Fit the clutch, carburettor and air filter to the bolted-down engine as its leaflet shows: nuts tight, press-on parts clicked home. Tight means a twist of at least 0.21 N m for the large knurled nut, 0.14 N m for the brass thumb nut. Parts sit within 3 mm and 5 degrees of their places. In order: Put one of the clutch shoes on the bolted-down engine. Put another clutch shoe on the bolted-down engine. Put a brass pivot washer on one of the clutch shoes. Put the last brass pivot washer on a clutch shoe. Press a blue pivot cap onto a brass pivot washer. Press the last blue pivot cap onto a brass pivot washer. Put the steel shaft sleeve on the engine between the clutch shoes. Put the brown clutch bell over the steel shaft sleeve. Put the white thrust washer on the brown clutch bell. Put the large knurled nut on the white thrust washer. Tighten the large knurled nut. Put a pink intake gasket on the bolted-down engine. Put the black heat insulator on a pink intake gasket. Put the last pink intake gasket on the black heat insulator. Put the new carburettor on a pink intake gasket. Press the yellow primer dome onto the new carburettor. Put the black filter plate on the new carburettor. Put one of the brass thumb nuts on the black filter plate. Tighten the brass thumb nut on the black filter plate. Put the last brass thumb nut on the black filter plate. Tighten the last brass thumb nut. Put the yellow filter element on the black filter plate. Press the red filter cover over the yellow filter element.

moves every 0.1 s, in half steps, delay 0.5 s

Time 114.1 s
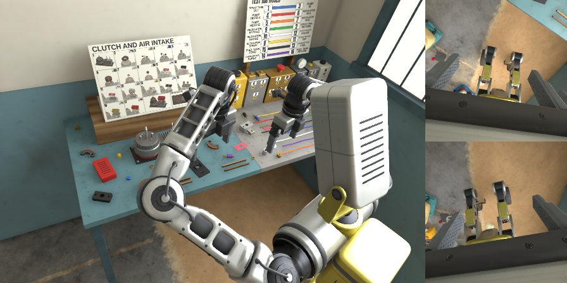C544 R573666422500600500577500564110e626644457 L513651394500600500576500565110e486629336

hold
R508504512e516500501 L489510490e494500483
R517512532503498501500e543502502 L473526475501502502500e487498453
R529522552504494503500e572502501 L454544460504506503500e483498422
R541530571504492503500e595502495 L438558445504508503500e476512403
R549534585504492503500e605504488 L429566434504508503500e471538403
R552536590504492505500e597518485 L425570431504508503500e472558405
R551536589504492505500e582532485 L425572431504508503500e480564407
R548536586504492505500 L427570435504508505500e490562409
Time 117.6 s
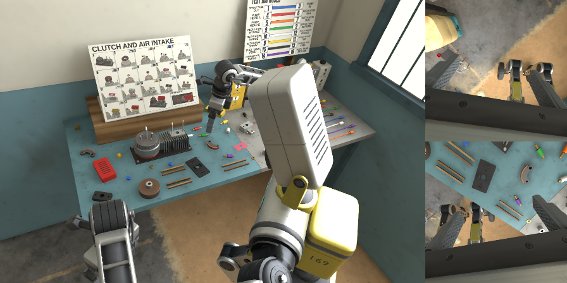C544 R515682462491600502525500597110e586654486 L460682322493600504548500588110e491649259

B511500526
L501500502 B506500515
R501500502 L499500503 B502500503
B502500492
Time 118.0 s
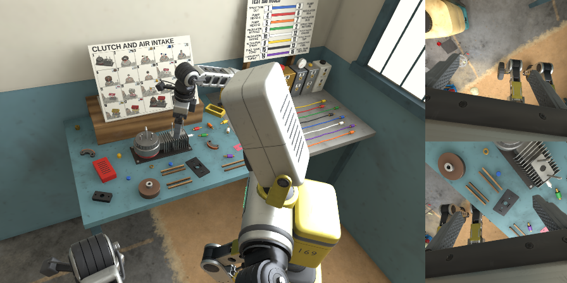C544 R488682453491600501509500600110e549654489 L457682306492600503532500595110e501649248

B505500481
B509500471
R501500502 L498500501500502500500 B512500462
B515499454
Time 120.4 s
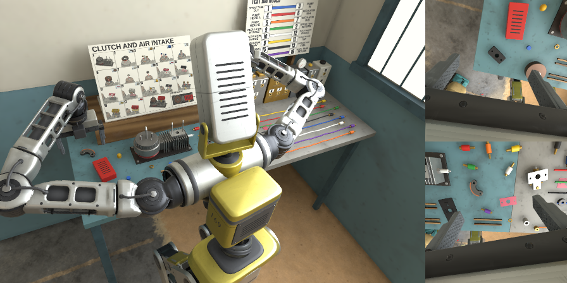C544 R542682501494600507578500563110e609654483 L414682422497600507591500542110e403649347

hold
hold
L496488506500486500500
L491482513500470500460
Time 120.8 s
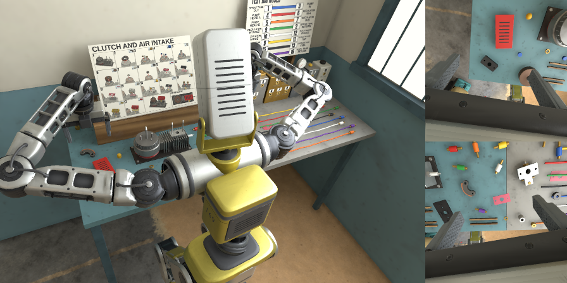C544 R548682503495600507582500558110e615654480 L416682431497600508593500536110e399649360

L486504522497452499500
L480534527497434499500
L477550531499426498500
L478552533499424498500
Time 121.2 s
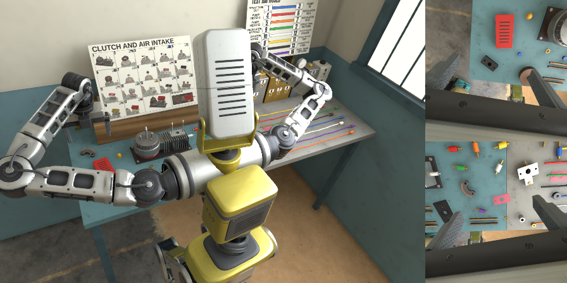C544 R548682502495600507582500558110e615654480 L416682431497600508593500538110e399649360

L481552534499422498500e500500529
L478552533499422498500e500500529
L478550533501422497500e500506529
L480552532502422499500e500508529
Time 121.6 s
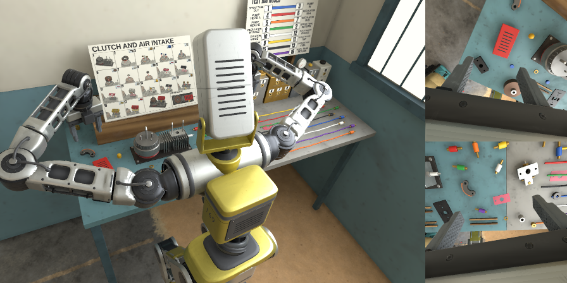C544 R548682502495600507582500558110e615654480 L412685436495600504570500572070e399648365

L481550534502422499500
L481550534501424497500
L478552533501424497500
L479552534502422499500
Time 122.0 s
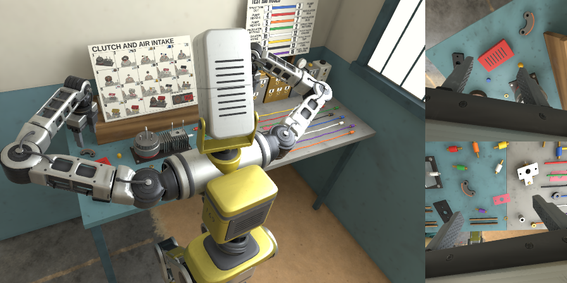C544 R548682502495600508582500558110e615654480 L407696443495600500518500598070e399649371

L479550534502422499500
L481550534504424498500
L481552534504424498500e507516532
L480552532503428501500e508514536
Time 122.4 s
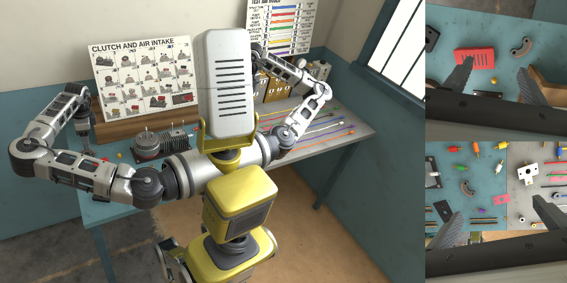C544 R548682502495600508582500558110e615654480 L403706450497600499467500594070e399651378

L485552525503446501500
L490550516503464501500
L494530507502482499500
L499508503500494500500
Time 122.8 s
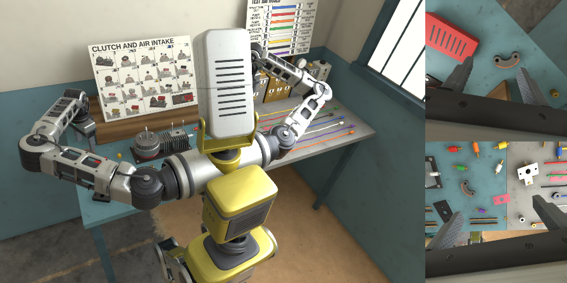C544 R548682502495600508582500558110e615654480 L398719458500600499416500554070e400655386

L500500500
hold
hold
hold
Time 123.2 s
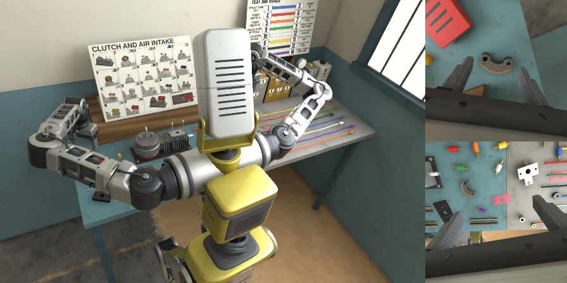C544 R548682502495600508582500558110e615654480 L395730463500600500402500519070e402659392

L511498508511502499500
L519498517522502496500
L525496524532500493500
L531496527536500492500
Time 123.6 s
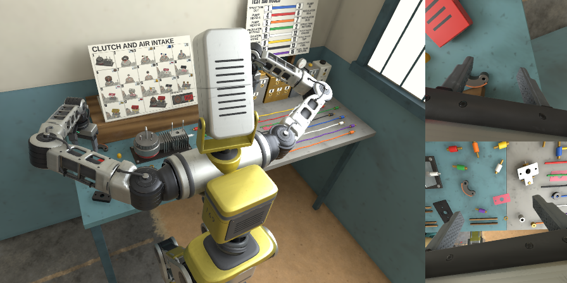C544 R548682502495600507582500558110e615654480 L395731463500600500402500518070e402660393

L527496525534502493500
L520496519528502493500
L511498510
L504500505504500500500
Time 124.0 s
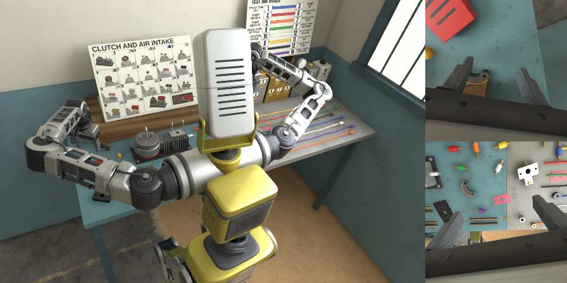C544 R548682502495600507582500558110e615654480 L397730465501600508402500519070e401660390

hold
hold
L499500498
hold
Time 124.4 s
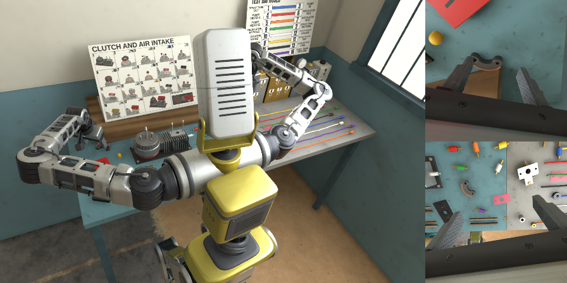C544 R548682502495600507582500558110e615654480 L403729470507594533402500520070e399662382

hold
L499500498
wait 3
L509500509507494497500
L518500516515488495500
L521498517518486496500
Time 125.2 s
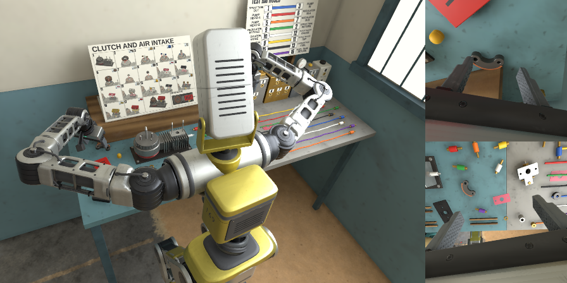C544 R548682502495600507582500558110e615654480 L403730470506594534402500520070e399663381

L521498517517488499500
L514500511511492499500
hold
hold
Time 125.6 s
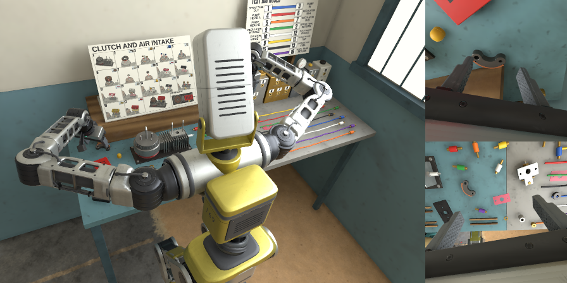C544 R548682502495600507582500558110e615654480 L405729471507592537401500517070e399663381

L498514501
L498528501
L498534501
L498532501e501502506
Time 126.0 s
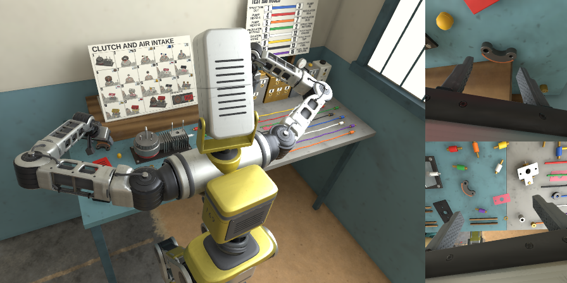C544 R548682502495600507582500558110e615654480 L408729474504588547400500509070e398664379

L501520502e502502508
L501504502500498500500e500500500
L500500500
L500500500500500500460
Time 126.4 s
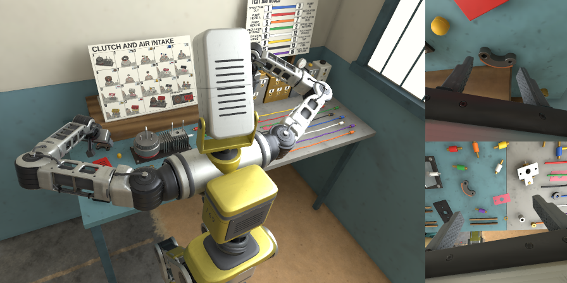C544 R548682502495600507582500558110e615654480 L408732474505588547400500509070e398665379

L500500500500500500460
L500500500500500500460
L500500500500500500490
L500500500500500500490
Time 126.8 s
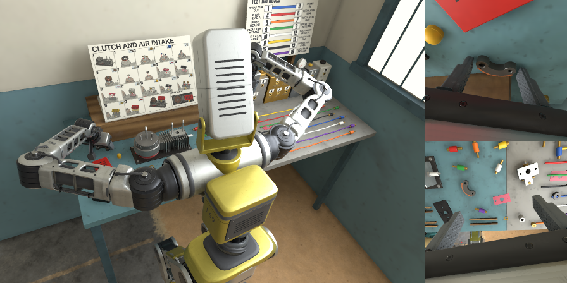C544 R548682502495600507582500558110e615654480 L408737475504588547400500508070e399666381

L500500500500500500490
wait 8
L501472502
L501442502
L500412500
L502394499
L513384500
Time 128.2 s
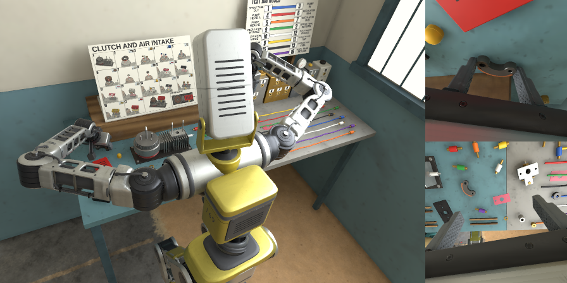C544 R548682502495600507582500558110e615654480 L408737475504588547400500509060e399666381

L531390501e504456498
L566416504500498500500
L599446504
L613464504500496500500
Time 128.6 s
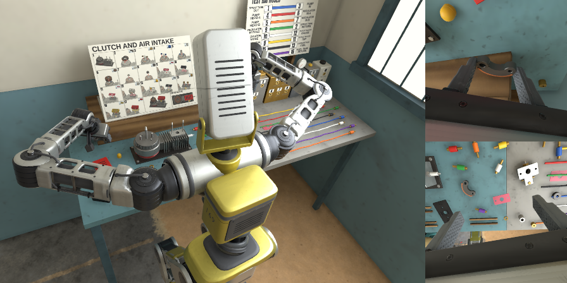C544 R548682502495600507582500558110e615654480 L408726475504588547400500508060e398662379

L617470504
L619474503500498500500e520466552
L613482504500496500500e525466557
L588516503e520488550
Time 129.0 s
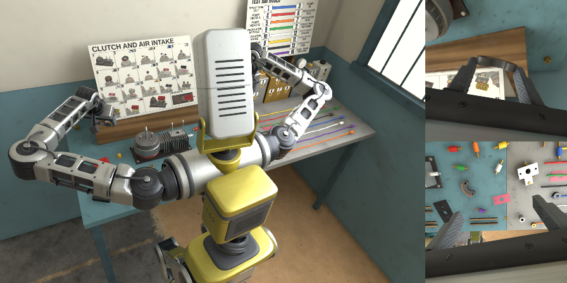C544 R548682502495600508582500558110e615654480 L418702475504588547400500507060e399654378

L558550501e512508539
L529564500e505520524
L511558499
L502534499
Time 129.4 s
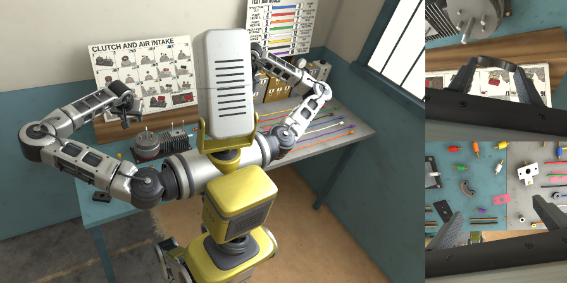C544 R548682502495600507582500558110e615654480 L444695476502588547400500505059e402647388

hold
hold
L499480498
L497456499
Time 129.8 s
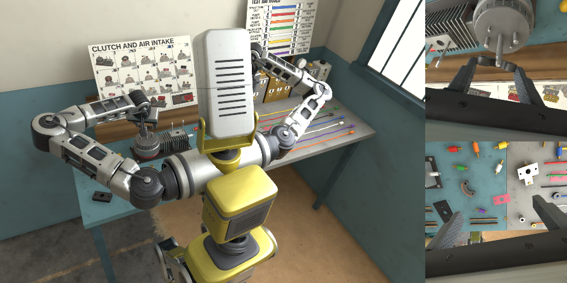C544 R548682502495600507582500558110e615654480 L455705476502588547400500504059e406647397

L493424499502500499500
L480412496504500498500
L443450487515504499500
L406504480526508499500e459540391
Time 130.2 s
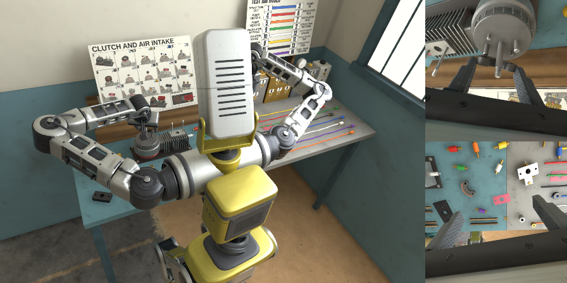C544 R548682502495600507582500558110e615654480 L455708476502588547400500504059e405649398

L391540476530510497500e463560376
L393550476528510498500e477560378
L393554476528508498500e492552386
L395554475527508496500
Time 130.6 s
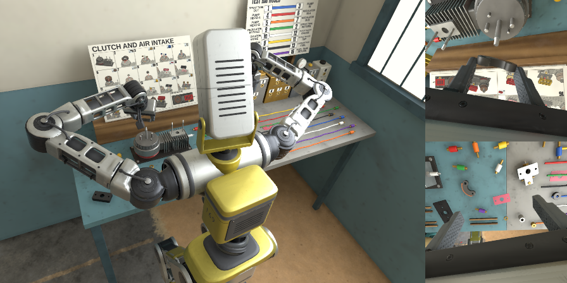C544 R548682502495600507582500558110e615654480 L453694476503588548400501504059e405644394

L402548476524508495500
L410544479522508496500
L420542481523506498500
L431544484520506499500
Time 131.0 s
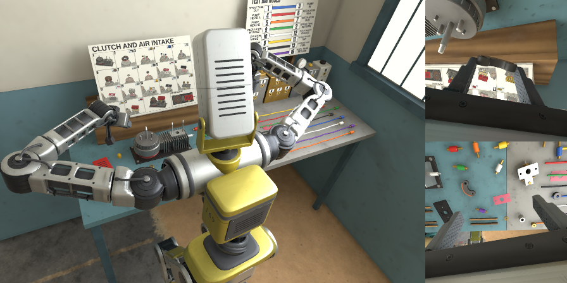C544 R548682502495600507582500558110e615654480 L428701470509574566401501512059e398655369

L439546485517506499500
L455560488513504498500
L472574493509502500500
L488572499
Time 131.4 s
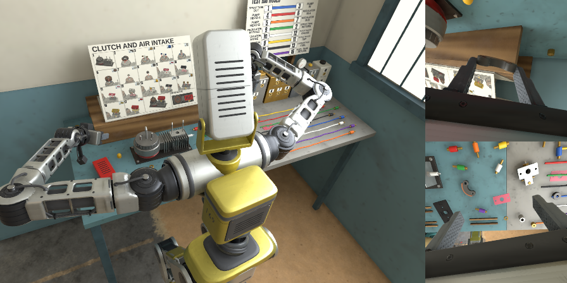C544 R548682502495600507582500558110e615654480 L408711465515560578402502518059e399664352

L497558499
L502534499
hold
L500500500
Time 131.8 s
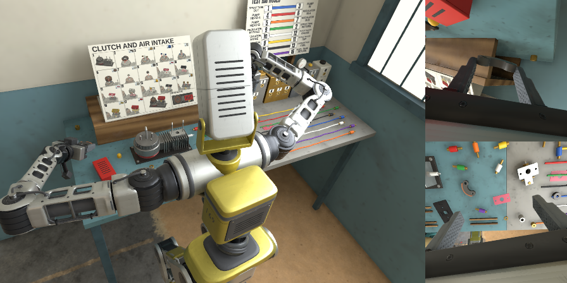C544 R548682502495600508582500558110e615654480 L396724462518551584402501521059e400669349

hold
L500500500500500500514
L500500500500500500510
hold
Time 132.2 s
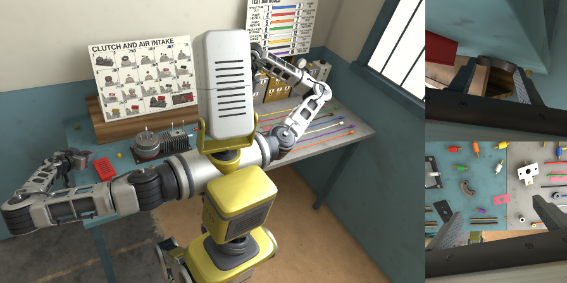C544 R548682502495600507582500558110e615654480 L395734462519550585402500521059e400675352

L503488501492502502500
L503468501481502502500
L503468501468502507500e493464519
L503486501454504511500
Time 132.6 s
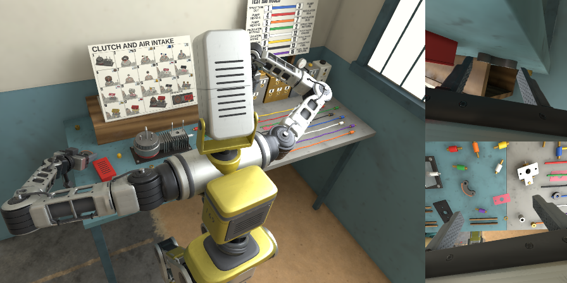C544 R548682502495600507582500558110e615654480 L395734462519550585402500521073e400675352

L498496501446504512500
L495498498437504517500
L498496496430504520500
L498494496428504521500
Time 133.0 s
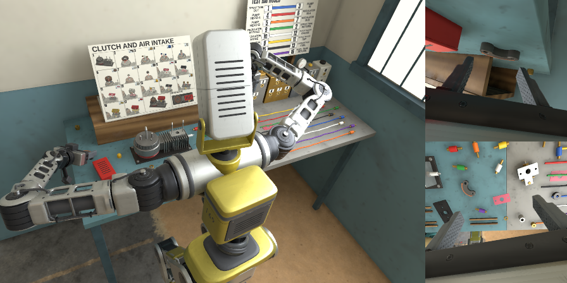C544 R548682502495600507582500558110e615654480 L395730462519558579403501523069e399671353

L498496496434504520500
L498508496450504515500
L501518497465504510500
L501516497482502504500
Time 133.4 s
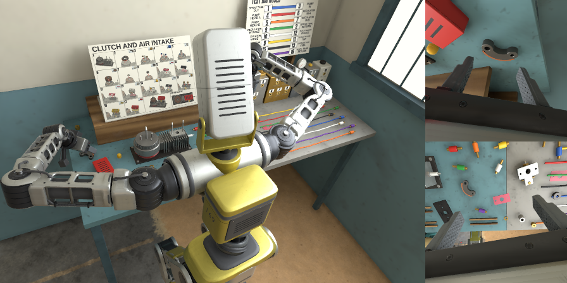C544 R548682502495600508582500558110e615654480 L395729462515584552403501526069e398664364

hold
L502502499
hold
hold
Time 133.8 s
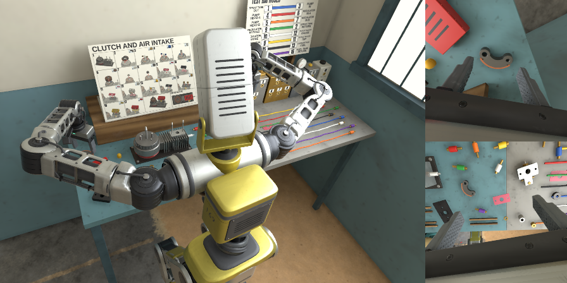C544 R548682502495600508582500558110e615654480 L394729461501600505404500528069e400658386

L500502500
L500514500500502500500
L500528500500504500500
L500534500500504500500
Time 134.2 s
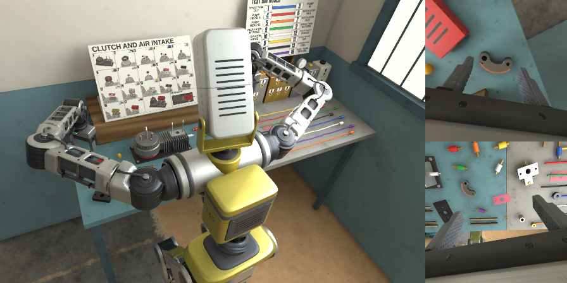C544 R548682502495600508582500558110e615654480 L395730461500600500404500529069e401659391

L500532500501504502500
L499518498
L500506500500502500500
hold
L500500500500500500460
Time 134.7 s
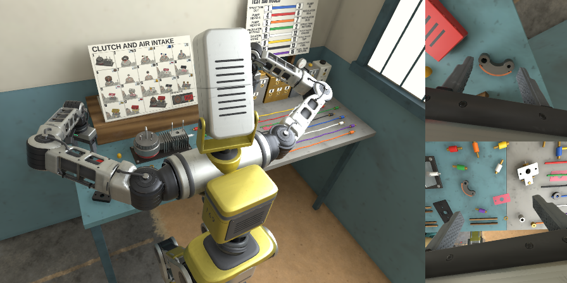C544 R548682502495600507582500558110e615654480 L395734461501600500405501530069e401660391

L500500500500500500460
L500500500500500500460
L500500500500500500490
L500500500500500500490
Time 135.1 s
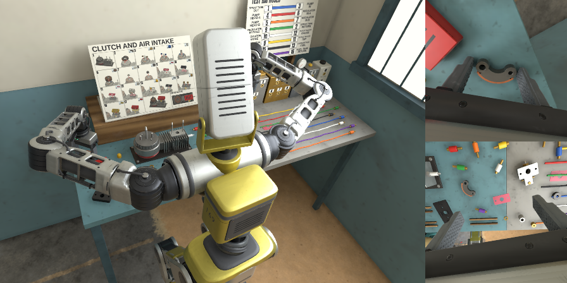C544 R548682502495600507582500558110e615654480 L395738461500600500405500532069e401662392

L500500500500500500490
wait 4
L500476500
L500448500e499472494
L503418501500498500500
L512402503
L540406510500496500500
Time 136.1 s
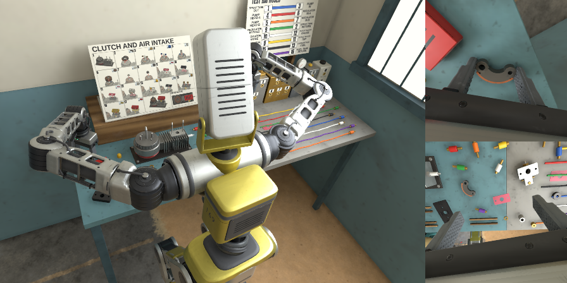C544 R548682502495600507582500558110e615654480 L395738461500600500405500533060e401662392

L569424516500490500500
L593442522500488500500
L602456524499488498500e519466531
L605460525499486498500
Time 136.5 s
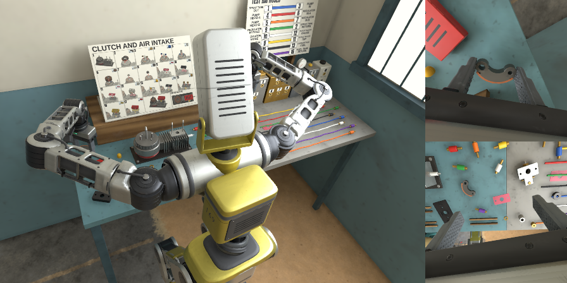C544 R548682502495600507582500558110e615654480 L395731461500600500405500532060e401657391

L605460525500486500500
L607462524500486500500
L606464523500486500500
L604466523500486500500
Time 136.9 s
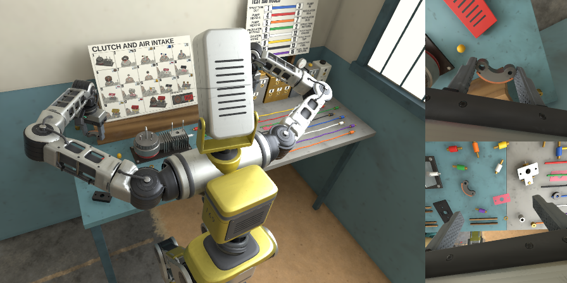C544 R548682502495600507582500558110e615654480 L409710464500600500403499526060e403649392

L600476523499488498500
L575512518499490498500
L545548512500494500500
L520564504e506518517
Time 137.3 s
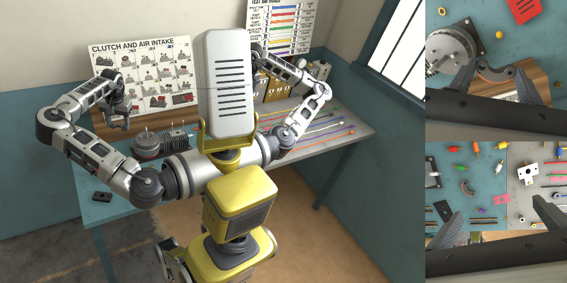C544 R548682502495600507582500558110e615654480 L432702469500600500401500516060e409643401

L505556502
L500532500
hold
hold
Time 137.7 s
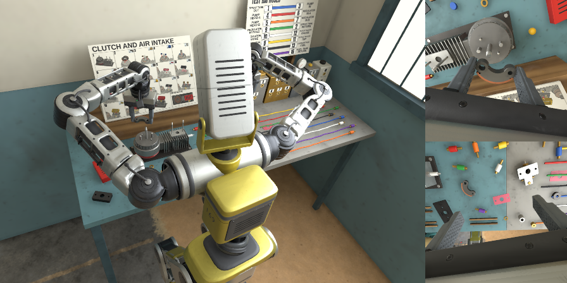C544 R548682502495600507582500558110e615654480 L452698474500600499400500506060e417639412

hold
L500502500
L499506498
L499510498
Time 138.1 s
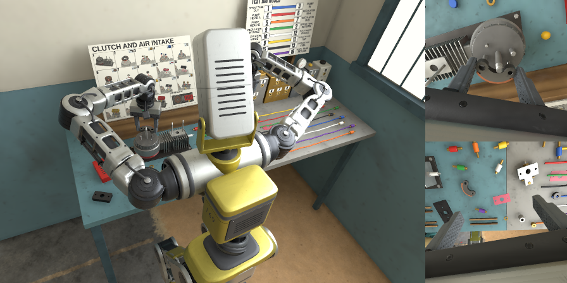C544 R548682502495600507582500558110e615654480 L455710475500600499400500506060e418643415

L498512501
L500512500
L500510500
L500510500502500499500
L500510500
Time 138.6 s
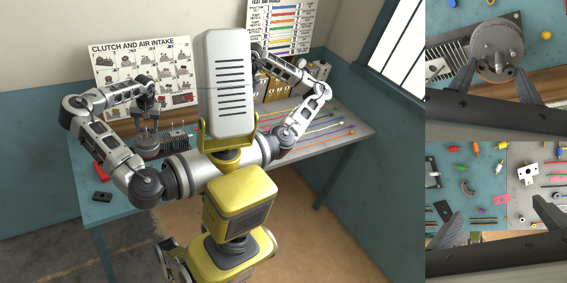C544 R548682502495600507582500558110e615654480 L455710475500600500400500506060e418643415

L500510500
L500510500
L500512500
L500512500
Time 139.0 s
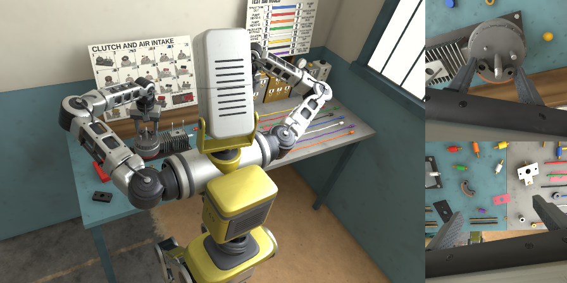C544 R548682502495600507582500558110e615654480 L455713475500600499400500506060e417645415

L500508500
hold
hold
L500502500500500500514
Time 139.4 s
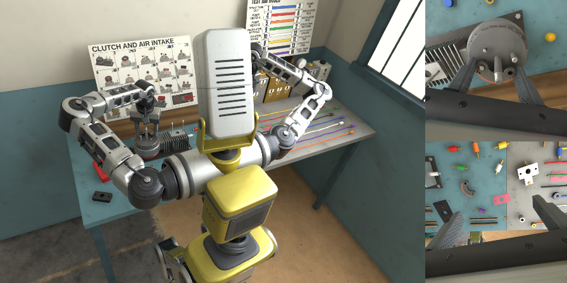C544 R548682502495600507582500558110e615654480 L455715475500600500400500506060e417646415

L500502500500500500509
hold
hold
R496498497500506500500 L499484498
R488496494499518498500 L498458496
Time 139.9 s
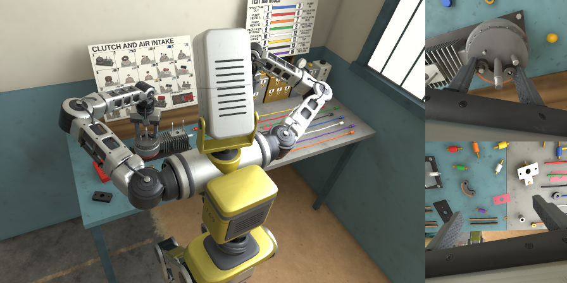C544 R548682502495600508582500558110e615654480 L455717475500600500400500506060e417647415

R478516486497534499460 L486438480500510500500
R468556480496552500500 L467432449500526500500
R461584474495566498500 L451442421500540500500
R458596471495570498500 L443460403497548499500
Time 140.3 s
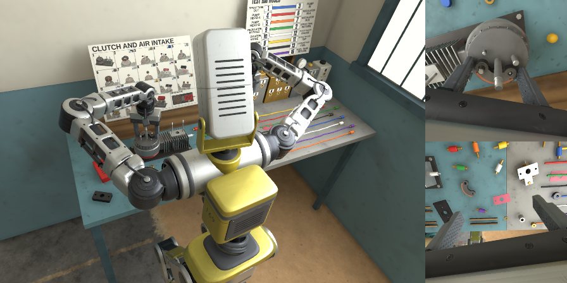C544 R548682502495600507582500558110e615654480 L455717475500600500400500506069e417647415

R456600472496572500500 L437472395497552499500
R456600472496572502500e467522520 L435476391500554500500e458510378
R456598472496570502500e466524521 L435476391500554500500e467518376
R458596473495568503500e463530520 L435476391498554501500e477526373
